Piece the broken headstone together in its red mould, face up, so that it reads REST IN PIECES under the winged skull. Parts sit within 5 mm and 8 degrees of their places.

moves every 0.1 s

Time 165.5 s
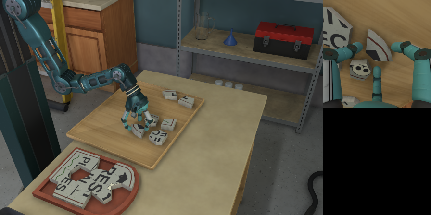C536 R475712513500600500417500555062t500460652i534519652m466520652e398671537

R500511500t500504499i496497499m505497499
R500507500t500500501i501501501m499501501
R500504500
hold
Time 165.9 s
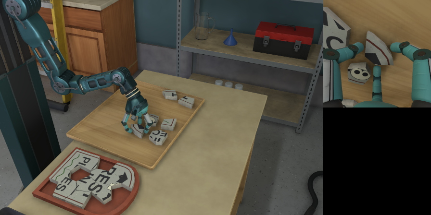C536 R475715513500600500417500555061t500461653i534520652m466519653e397672537

Rm499500500
hold
Rt500503500i497499500m503498500
Rt500506500i496497500m505497500
hold
Rt500506500i496497500m505497500
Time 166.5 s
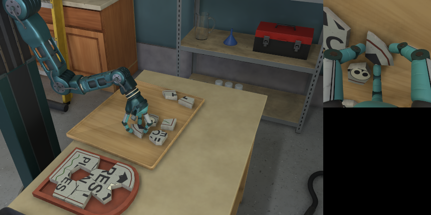C536 R475715513500600500417500555052t500466653i530517653m470517653e397672537

Rt500506500i496497500m505497500
Rt500506500i496497500m505497500
Rt500503499i497498499m503498499
Rt500506497i492495497m509495496
Rt500511496i486492495m514492494
